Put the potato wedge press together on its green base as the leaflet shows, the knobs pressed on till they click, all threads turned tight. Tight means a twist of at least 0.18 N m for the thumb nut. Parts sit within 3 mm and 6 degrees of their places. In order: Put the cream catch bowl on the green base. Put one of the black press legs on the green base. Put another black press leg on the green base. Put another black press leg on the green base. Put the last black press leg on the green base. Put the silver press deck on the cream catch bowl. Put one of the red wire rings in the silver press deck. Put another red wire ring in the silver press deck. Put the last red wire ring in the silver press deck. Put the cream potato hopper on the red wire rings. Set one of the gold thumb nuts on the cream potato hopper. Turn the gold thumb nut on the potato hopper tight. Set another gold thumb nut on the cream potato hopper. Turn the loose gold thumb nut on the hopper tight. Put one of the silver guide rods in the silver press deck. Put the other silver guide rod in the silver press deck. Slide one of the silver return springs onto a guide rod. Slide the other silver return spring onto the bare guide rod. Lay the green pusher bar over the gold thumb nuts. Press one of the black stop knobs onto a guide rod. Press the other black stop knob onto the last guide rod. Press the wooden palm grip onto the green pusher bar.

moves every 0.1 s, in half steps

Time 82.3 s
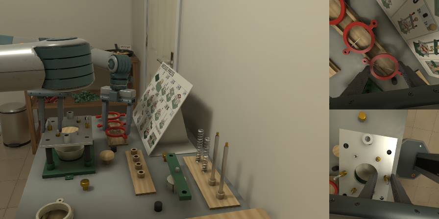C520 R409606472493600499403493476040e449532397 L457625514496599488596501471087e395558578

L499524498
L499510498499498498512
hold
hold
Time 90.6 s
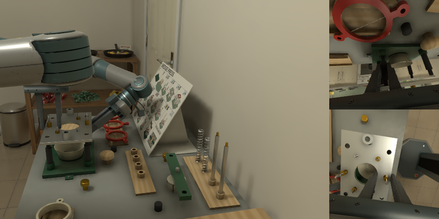C520 R409603472498600501403498476040e449529396 L431617496426557463546501411018e406563560

L497504499
L497508499
L497508499
L497510499
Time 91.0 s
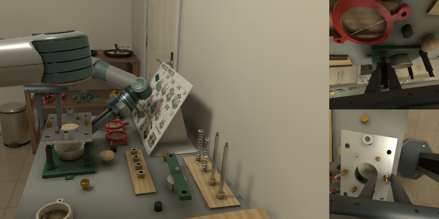C520 R409603472498600501403498476040e449529396 L431618496426557463546501411018e406564560

L497510499
L497510499
L497510499
L497508499
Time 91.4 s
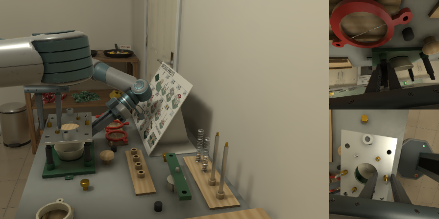C520 R409603472498600501403498476040e449529396 L431620496426557463546501411018e406565559

L497506499
hold
L497500499
L497500499502500499500
hold
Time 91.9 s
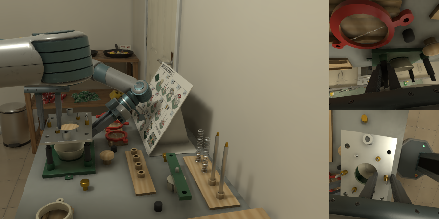C520 R409603472498600501403498476040e449529396 L431621496427557463546501411018e406566559

hold
L497500499500500500508
hold
L497500499500500500510
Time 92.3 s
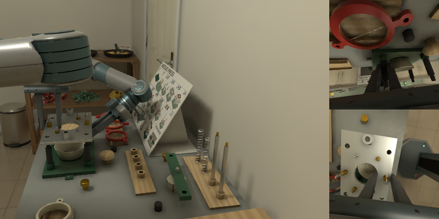C520 R409603472498600501403498476040e449529396 L431621496427557463546501411028e406566559

hold
hold
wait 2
L499498498502500499492
hold
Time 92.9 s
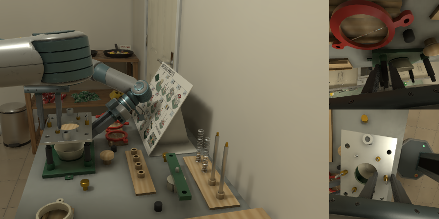C520 R409603472498600501403498476040e449529396 L431621496427557463546501411019e405566559

hold
L497498499500500500512
hold
hold
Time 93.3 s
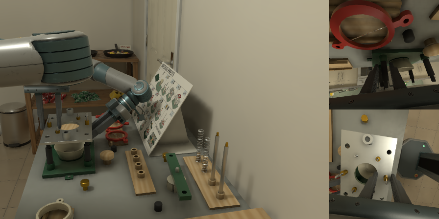C520 R409603472498600501403498476040e449529396 L431621496427557463546501411032e406566559

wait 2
R497496499
R497500499
R497502499 L508494504
R499502498 L518490509
R499500498 L525488512
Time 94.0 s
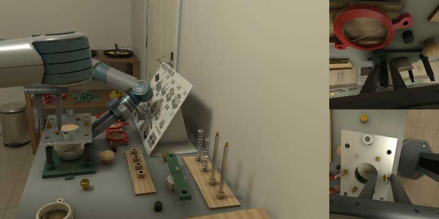C520 R409604472498600501403498476040e449529397 L433621497427557463546501411032e406565558

R499500498e498494501 L524490513
L516492509
R497500499
R497502499501500494500
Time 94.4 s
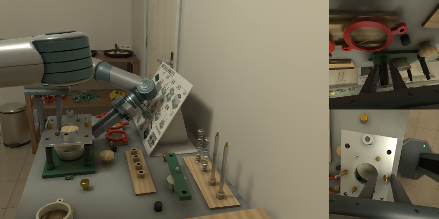C520 R409605472498600501403498476040e449529397 L436620499427557463546501411032e408565555

R497504499
R499502498
R500502500
hold
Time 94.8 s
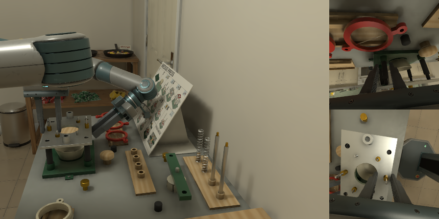C520 R409606472499600501403500476040e449530397 L436620499427557463546501411032e408565555

hold
L497498499
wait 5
R498496501
hold
hold
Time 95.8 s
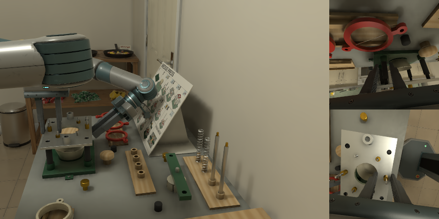C520 R409607472499600501403500476040e449530397 L436620499427557463546501411032e408565555

hold
R499494498
hold
R499496498
R499500498
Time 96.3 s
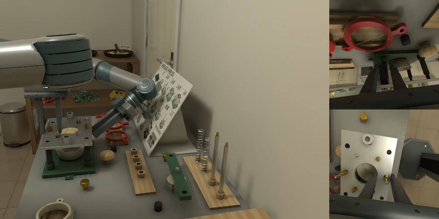C520 R409607472499600501403500476040e449530397 L436620499427557463546501411032e408565555

R499504498
R499504498
R499504498502500499500
R499504498
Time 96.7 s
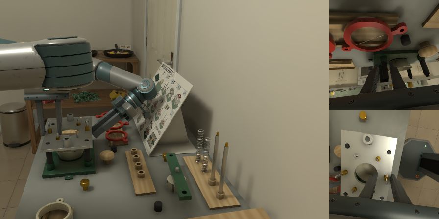C520 R409609472499600501403499476040e449531397 L436620499427557463546501411032e408565555

R499504498
R499502498499500498500
R499502498
hold
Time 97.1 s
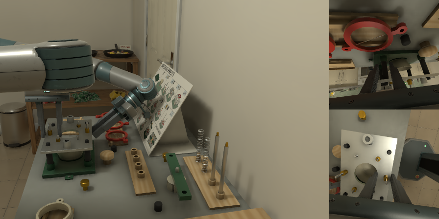C520 R409610472498600500403498476040e449533397 L436620499427557463546501411032e408565555

R500500500
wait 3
R497498499
R497500499502500499500
hold
hold
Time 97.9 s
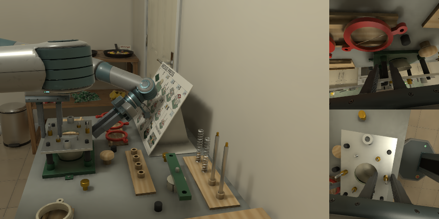C520 R409610472498600500403498476040e449533397 L436620499427557463546501411032e408565555

R497500499503500501500
R497500499503500501504
hold
R497500499502500499507
hold
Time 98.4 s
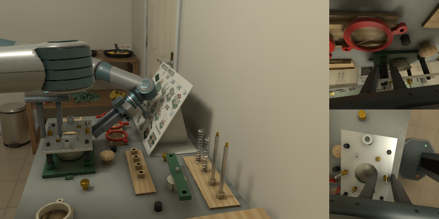C520 R409610472499600501403499476040e449533397 L436620499427557463546501411032e408565555

R497504499499500503510
hold
hold
hold
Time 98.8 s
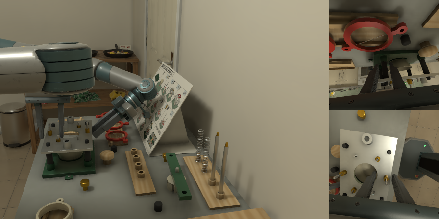C520 R409611472497600501403497476050e449534397 L436620499427557463546501411032e408565555

hold
R497498499500500500491
hold
hold
R497498499500500500504
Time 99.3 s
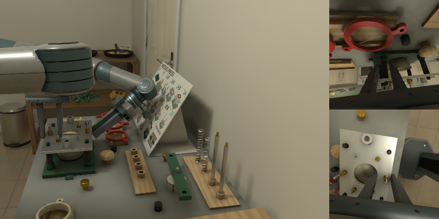C520 R409611472497600501403497476041e449534397 L436620499427557463546501411032e408565555

hold
hold
hold
R500500500500500500507
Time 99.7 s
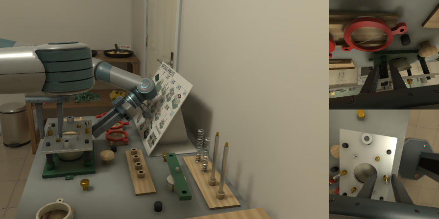C520 R409611472497600501403497476045e449534397 L436620499427557463546501411032e408565555

hold
hold
hold
R499474498 L506498505502502496500
